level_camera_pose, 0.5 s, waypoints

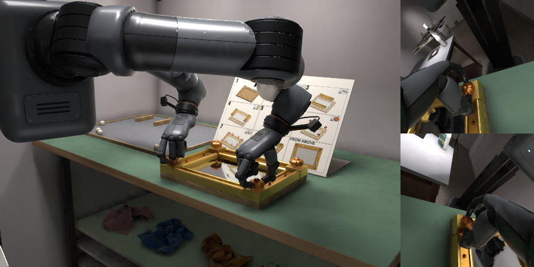R 132 345 862, 0 100 -2, -92 -1 -40, 15, tips 17 24 108, 26 69 108, 6 44 69, -13 40 61. L -73 346 1032, 0 100 -2, 33 1 94, 16, tips 16 -24 108, 26 -69 108, 6 -44 69, -13 -40 61. Base. Camera 393, 0 25 97, 100 -1 0
R533586465500600498408499460015t500500500i500500500m500500500r500500500 L482586508500600498533501594016t500500500i500500500m500500500r500500500 B500500500

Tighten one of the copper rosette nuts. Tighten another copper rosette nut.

R534586466499600500425499566001t503517494i499484493m500500496r500501497 L480586507499600500600501510001t503484495i499515494m500499495r500499497
